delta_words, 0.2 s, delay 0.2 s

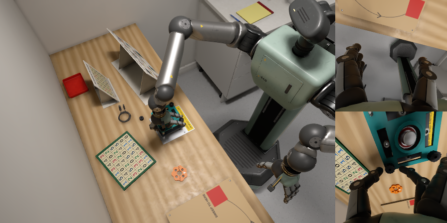R -64 1098 567, 5 100 2, 96 -6 28, 37, tips 0 -28 145, 23 103 129, 0 26 147, -23 103 129. L 367 945 255, 0 100 0, -60 0 80, 126, tips 0 76 145, 23 -74 147, 0 -74 147, -23 -74 147. Base. Camera 1222, -3 86 51, 100 4 0

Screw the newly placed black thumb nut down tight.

R left 1 away 2 ccw 54 close 1t500501500i500500500m500501500r500501499 L right 0 B500500500
